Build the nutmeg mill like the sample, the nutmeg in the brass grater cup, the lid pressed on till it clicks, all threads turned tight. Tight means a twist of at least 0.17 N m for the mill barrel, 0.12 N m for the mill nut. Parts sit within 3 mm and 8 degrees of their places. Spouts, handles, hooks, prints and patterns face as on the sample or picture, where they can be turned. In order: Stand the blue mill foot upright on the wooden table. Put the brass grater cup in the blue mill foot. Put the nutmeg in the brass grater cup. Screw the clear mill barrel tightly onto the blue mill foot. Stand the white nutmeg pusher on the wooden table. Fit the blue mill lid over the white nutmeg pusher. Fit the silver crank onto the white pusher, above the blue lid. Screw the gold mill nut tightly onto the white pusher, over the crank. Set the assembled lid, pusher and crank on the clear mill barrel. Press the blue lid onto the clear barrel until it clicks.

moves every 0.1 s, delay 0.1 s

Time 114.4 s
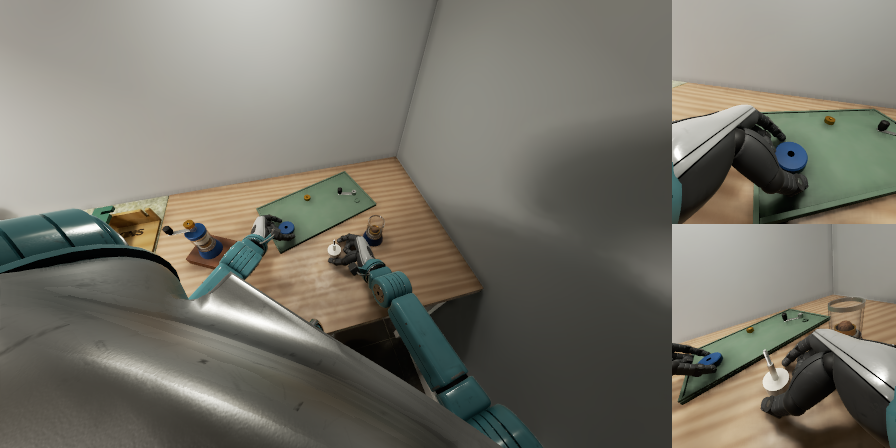C554 R503645330423558528534500594035t515512625i515581625m506544574e559605228 L462643349556569546564500423038t515489624i515417625m506457574e421602241 E530554

Rt500504500i500495500e505498503 Lt500496500i500505500
Rt500504500i500495500 Lt500496500i500505500
Ri500495500 Li500505500
Rt500504500i500495500 Lt500496500i500505500
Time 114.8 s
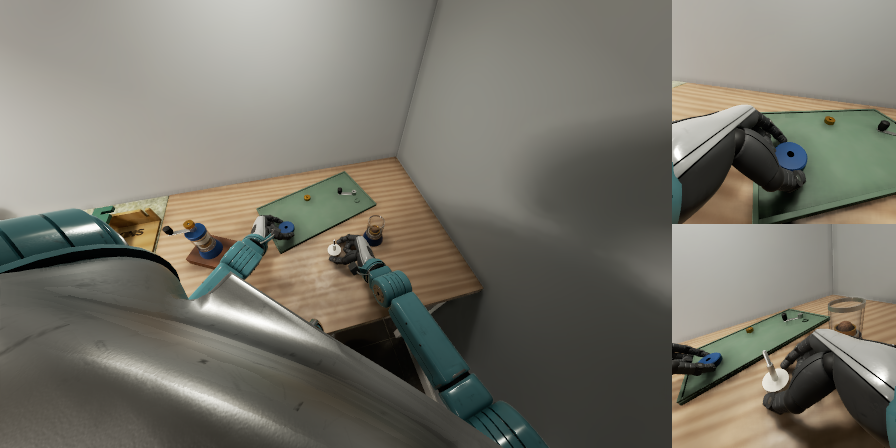C554 R503645331423558528535500594027t515517625i515575625m506544574e560604229 L462643349556569546564500423030t515485624i515423625m506457574e421602242 E530554

Rt500504500i500495500
Rt500504500i500495500 Lt500487499i501512498m500500498
Rt500505500i500495500 Lt501479496i502520495m500500497
Rt500505499i500495499m500500499 Lt502477496i503522495m500500497
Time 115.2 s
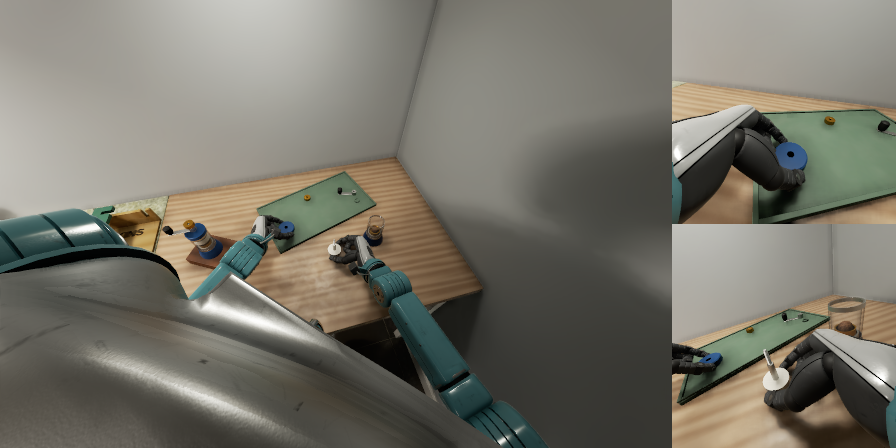C554 R503645331423558528535500594023t515520625i515571626m506544574e560604229 L462643349556569546564500423028t515484624i515425625m507457572e421602242 E530554

Rt501514497i502487497m500500497 Lt502475495i503524495m500500497
Rt502522494i503479493 Lm500500497
Rt502523494i503477493m500500497 Lm500500497
Rt502524494i503476493m500500497 Li502523494m500500497
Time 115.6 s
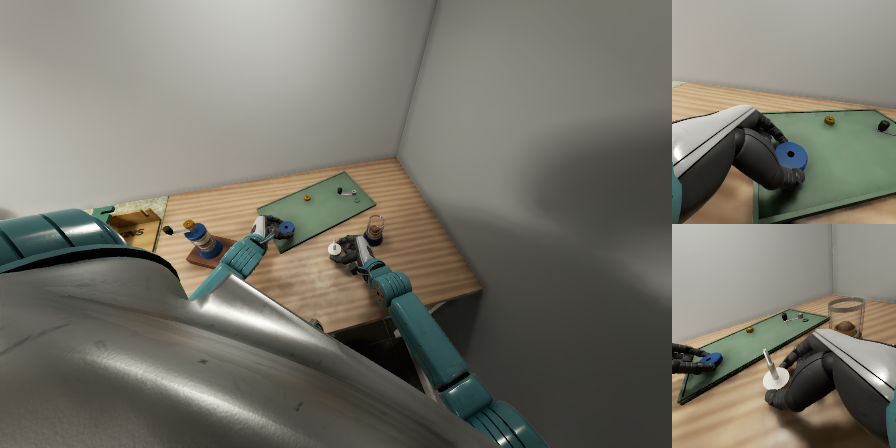C554 R503645331423558528535500594020t515522624i515570625m506544571e560604229 L462643349556569546564500423028t515483624i516425626m507457568e421602242 E530554

Rm500500497
Rm500500497 Lm500500497
R499501500m500500497 L500501500
Re505498503
Rm500500497 L500501500500499500500m500499498
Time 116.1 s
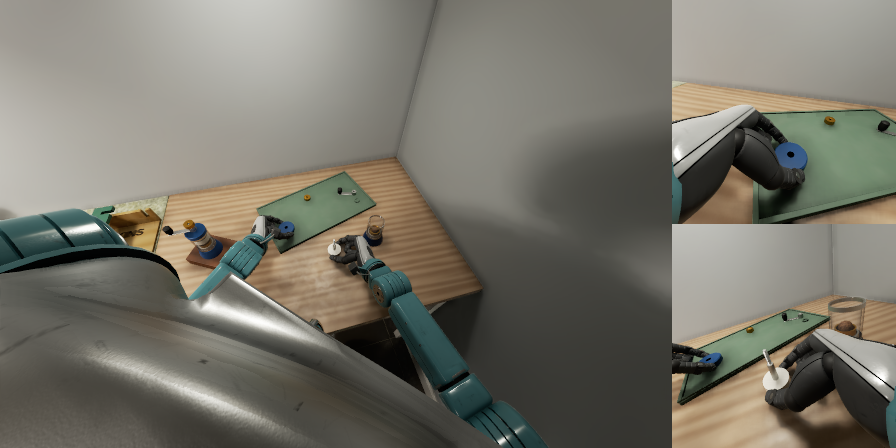C554 R503645331423558528535500594020t515521624i516570625m506544567e560604230 L462643349556569546564500423028t515484624i515425625m507457565e421602242 E530554

hold
Rm500500497
hold
L501499500
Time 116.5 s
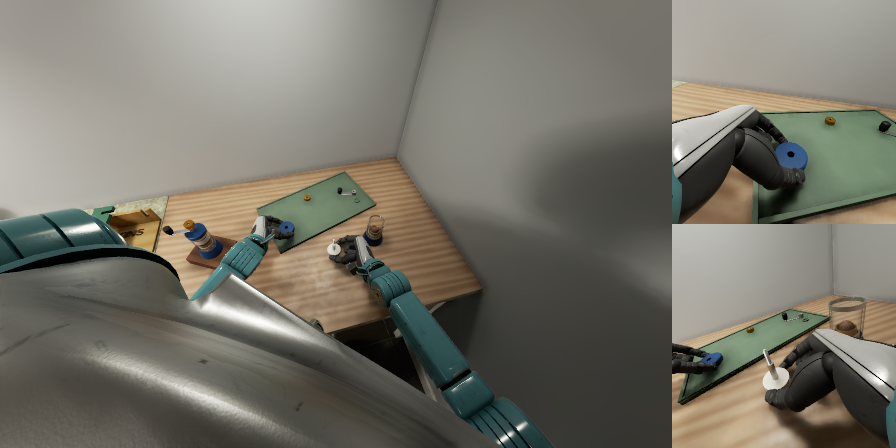C554 R503645331423558528535500594020t515521624i516570625m506544564e561604230 L462643349556569546564500423028t516484624i515425625m507456563e422602242 E530554

Rm500501499 L503490499500501500500
L507481497500503500500e489496502
R500501500 L513478495500510500500e475490509
Re505498503 L520479493500518500500e464484518
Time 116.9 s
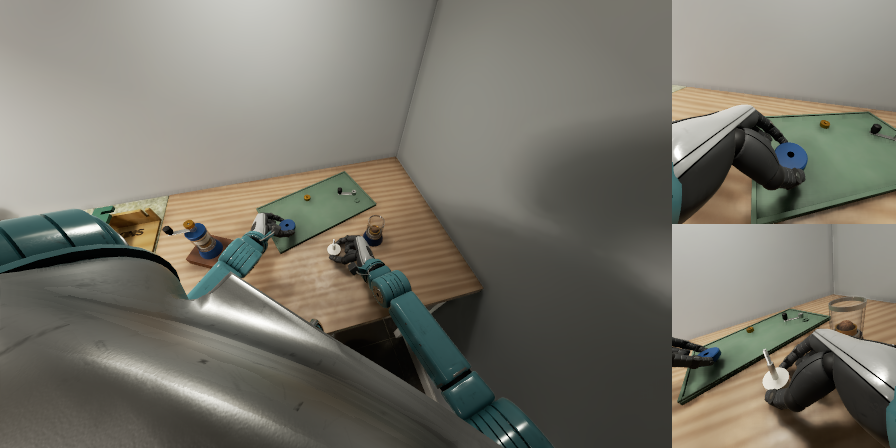C554 R503645331423558528535500594021t515521624i516570625m506545563e561604230 L466637348558569543559500419028t515484624i515425625m507456563e417600243 E530554

R500501500 L526481490500524500500e457479527
L533482487500528500500e456474537
L536484486500530500500e460471546
L537485486500530499500e468469553
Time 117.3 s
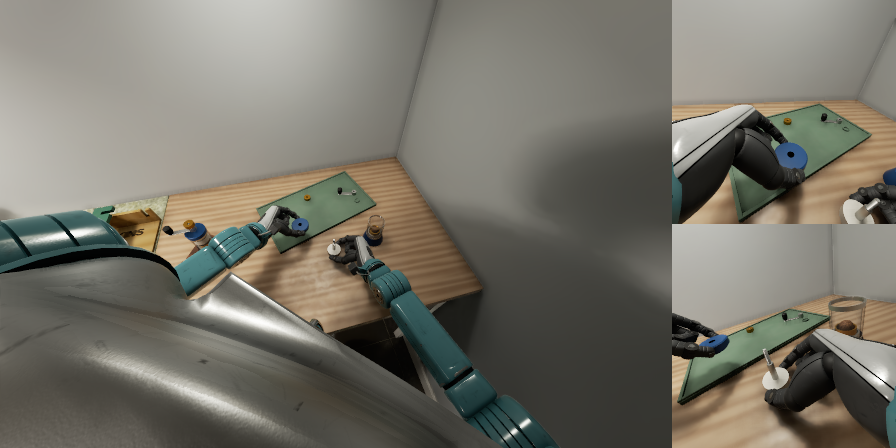C554 R503646331423558528535500594021t516521624i516570625m506545563e562604231 L479629342570570517523501403028t516484624i515425625m507456563e400590258 E530554

L538485486500530499500e476468559
L538486486500530499500e485467563
L535491487499528500500e495470561
L530496489499524500500e503476552
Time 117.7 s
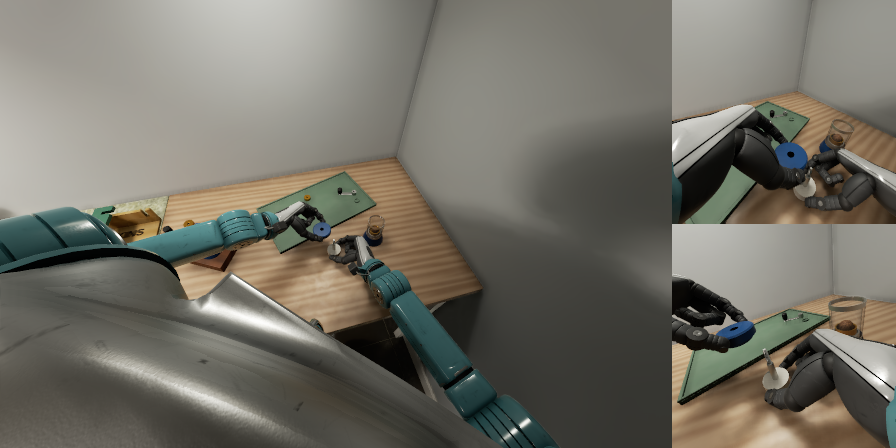C554 R503646331423558528535500594021t516521624i516570625m506545563e562603231 L495624334571569486481500402028t516484624i515425625m507456563e393578283 E530554

L520504493500516500500e506487533
L510510497500508499500t500475494m500499499e506497516
L504507499500503499500
L501502501
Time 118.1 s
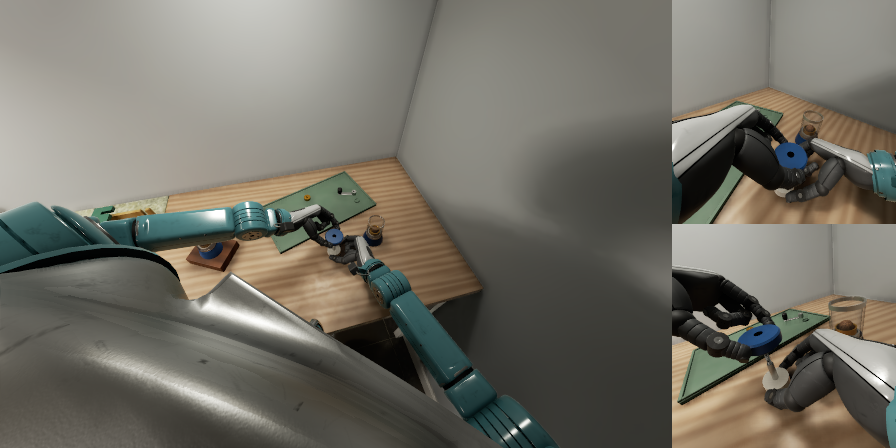C554 R503645331423558528535500594021t516521624i516570625m506545563e562604230 L501626331568569475466500406028t514483624i515425625m507455563e395575292 E530554

L500500501
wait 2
L499501501
L499502501499500500500
L499504501
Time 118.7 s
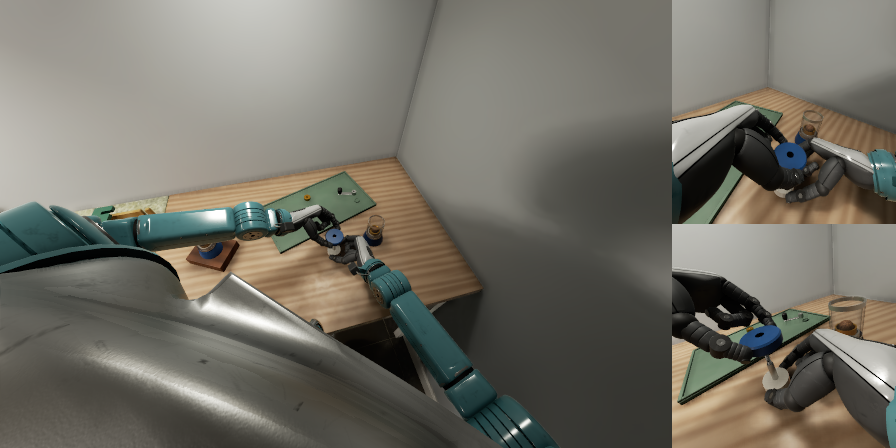C554 R503645331423558528535500594021t516521624i516570625m506545563e562604231 L500627332568569475466500406028t514483624i515425625m507455563e395574292 E530554

L500505500
L500506500
L500506500
L500505500
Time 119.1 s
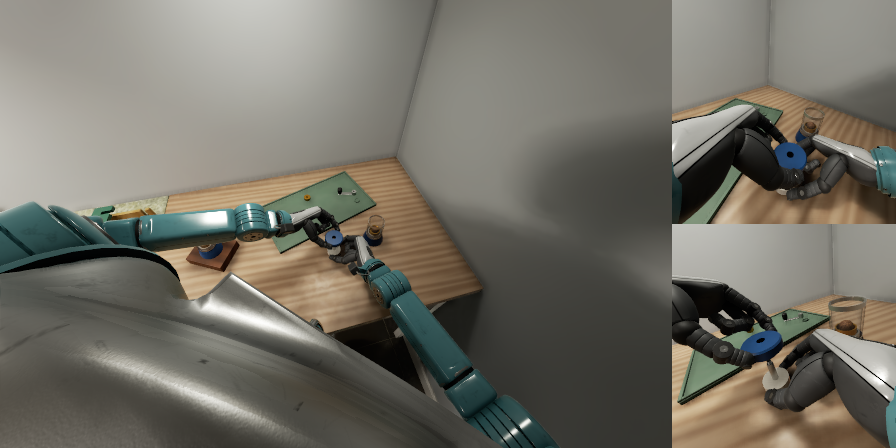C554 R503645331423558528535500594021t516521624i516570625m506545563e562604231 L500629332568569474466499406028t514483624i515425625m507455563e396575292 E530554

L500505500
L500506500
L500506500t503476495
L500505500
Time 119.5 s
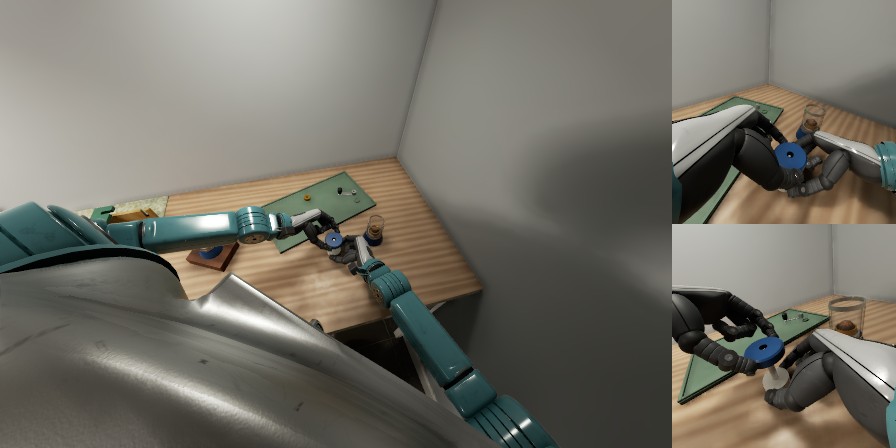C554 R503645331423558528535500594021t516521624i516569625m506545563e562604231 L500631332568569475466499406028t514483624i515425625m507455563e397576292 E530554

L500505500
L500506500
L500506501
L500506501
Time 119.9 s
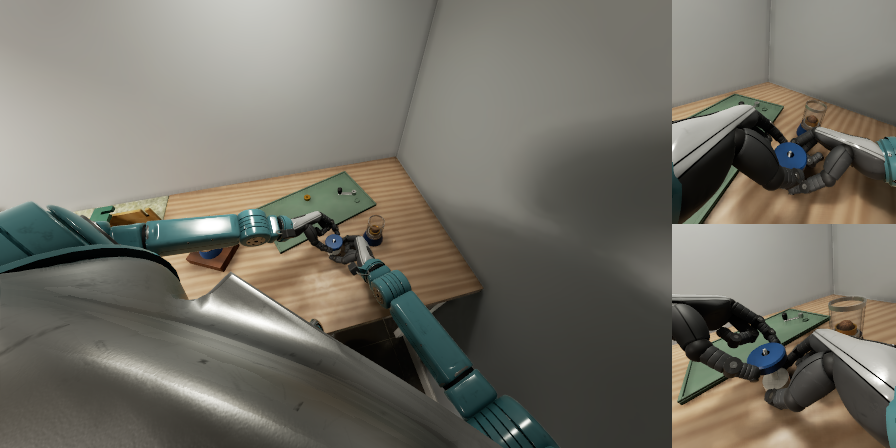C554 R503645331423558528535500594021t516521624i516570625m506545563e562604231 L500634332568569475466499406028t515483624i515425625m507455563e397578292 E530554

L500506500
L500506499
L500505500
L500505500
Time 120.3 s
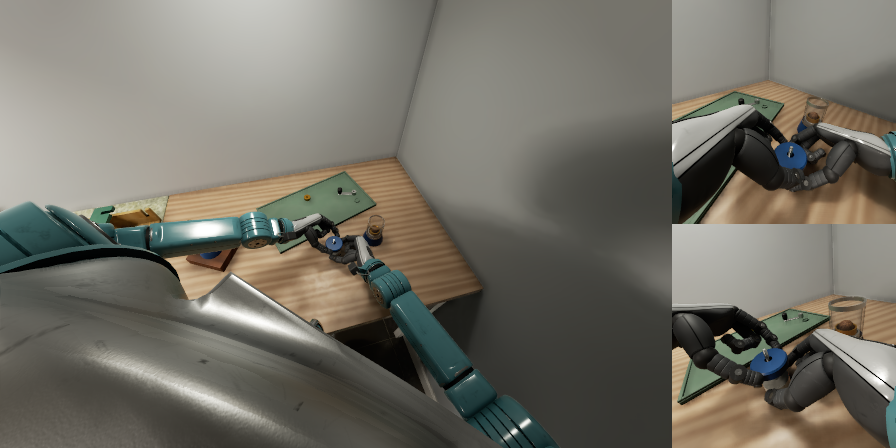C554 R503645331423558528535500594021t516521624i516569625m506545563e562604231 L500636332568569475466499406028t515483624i515425625m507455563e398579291 E530554

L500506500
L500506500
L500506500
L500505500
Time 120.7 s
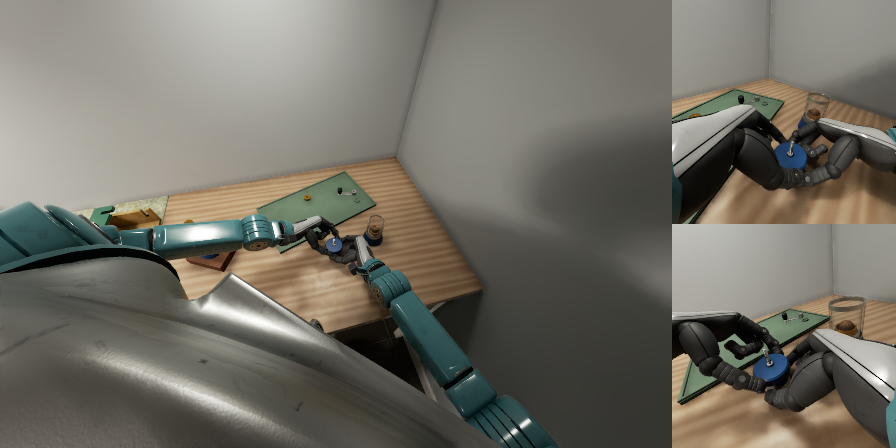C554 R503645331423558528535500594021t516521624i516569625m506545563e562604231 L500639332568569475466499406028t515483624i515425625m507455563e399580291 E530554

L500505500
Rt502524493
hold
R500501500
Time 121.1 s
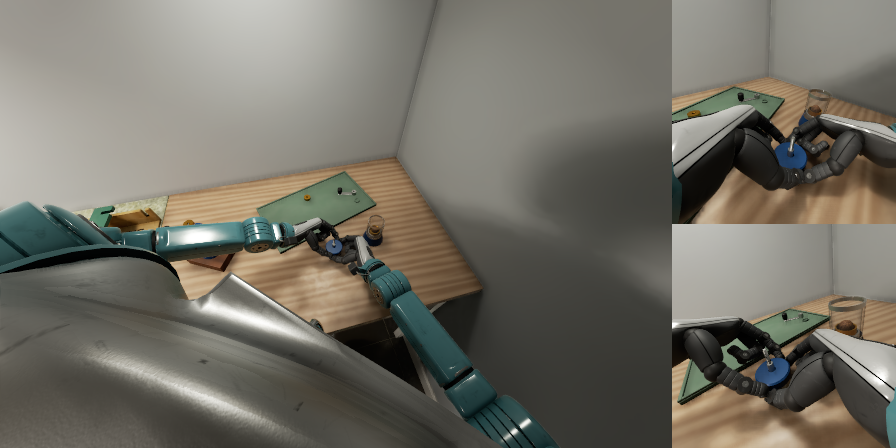C554 R503646331423558528534500594021t516522624i516570625m506545563e562604230 L500640332568569475466499406028t515483624i515425625m507455563e399580291 E530554

hold
L500501500t501481496i502518496
Lt500494499i501506499
L500500500t500501500i500499500
Lt500501500i500499500
Lt500502500i500498500
Lt500502500i500498500
Lt500505500i500494500m500501502
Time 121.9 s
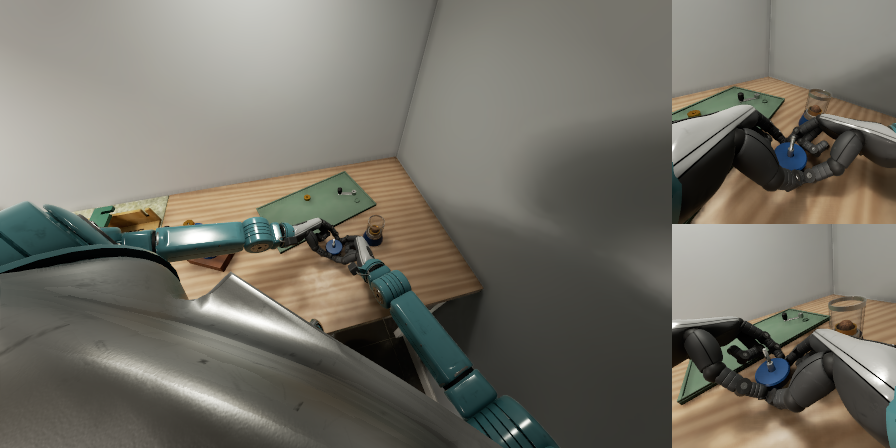C554 R503646331423558528535500594021t516522624i516570625m506545563e562604230 L500640332568569475466499406032t514486624i515422625m507455563e399580291 E530554

Lt500506500i500492500m500501505
Lt501504500i501492500m500501506
Li501497500m500500506
Lm500500506
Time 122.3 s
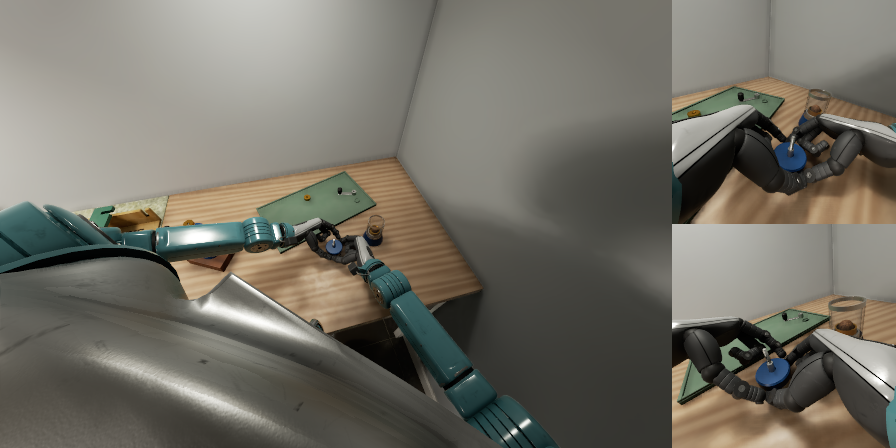C554 R503646331423558528535500594021t516522624i516570625m506545563e562604230 L500640332568569475466499406041t515491624i515414625m507456568e399580291 E530554

Li500502500m500501505
Lm500501504
L499499501
L498498501t500497500i500503500
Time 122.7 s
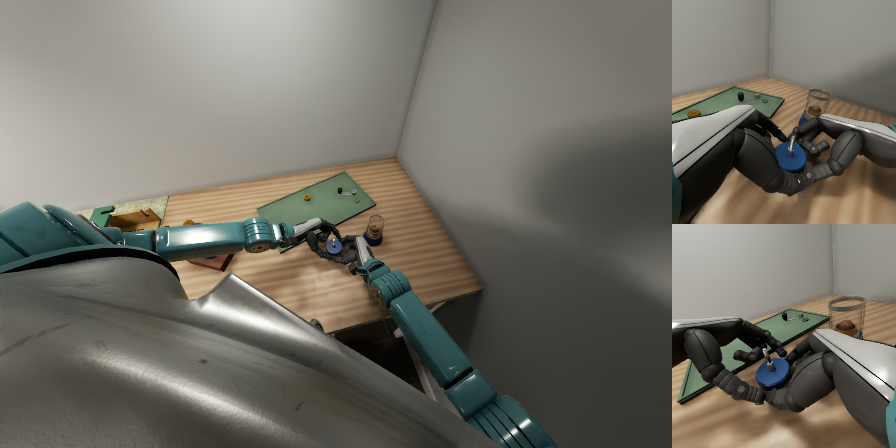C554 R503646331423558528535500594021t516522624i516570625m506545563e562604230 L500640332568569475466499406040t516491624i515416625m506457574e399580291 E530554

L495490503t500491500i500508500
L491482508500499500500t500488500i500512500
L487480519500495499500t500489500i500512500
L484483530500490499500t500490500i500505500
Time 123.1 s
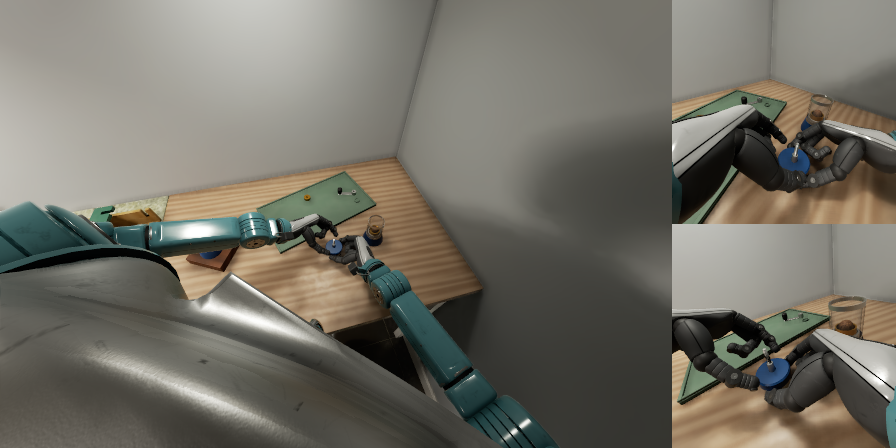C554 R503646331423558528534500594021t516522624i516570625m506545563e562604231 L497635335568569476467499406027t516483624i515425625m506457574e396575292 E530554

L484489538500486499500t500498500i500505500
L487494543500484499500t500498500
L493498547500483499500
L500499548500483499500t500491498i501509498m500500499
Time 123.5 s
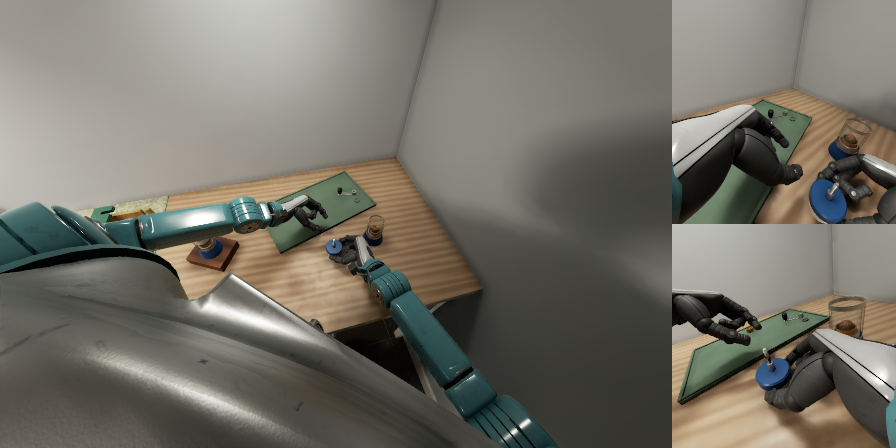C554 R503646331423558528535500594021t516522624i516570625m506545563e562604231 L491631352573567490487500401018t516477624i515431625m507457574e398579291 E530554

L509500546500483499500t499500500i500501500m499500500e533532501
L517500544501483500500t500492498i501508498m500500499e542535502
L523501540501483500500t500502501i499496501m500500501e550535502
L526502537501483499500e555531503
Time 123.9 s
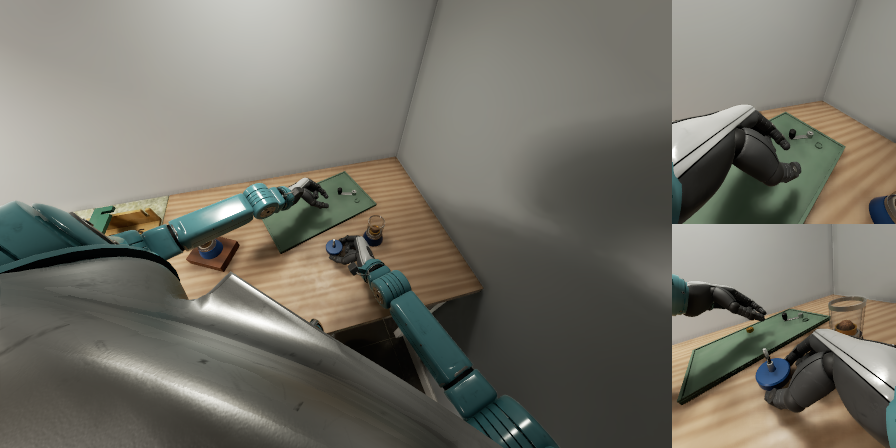C554 R503646331423558528535500594021t516522624i516570625m506545563e562604231 L496630372574566509512500401010t515472623i516436624m506457573e415593292 E530554

L526503531501485499500
L524505524501488500500
L519508516501492500500
L514509509500495500500
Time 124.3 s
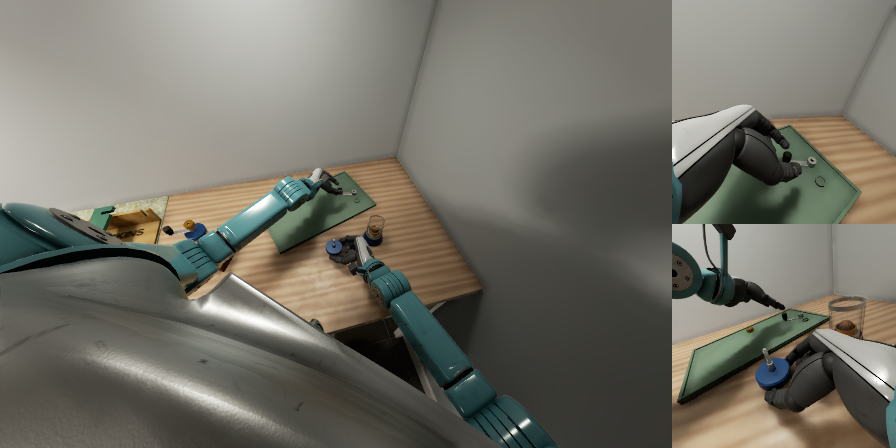C554 R503646331423558528535500594021t516522624i516570625m506545563e562604231 L506632385572565524531500405015t515474624i515432626m506457574e435601293 E530554

L508505504
L503502501
hold
hold
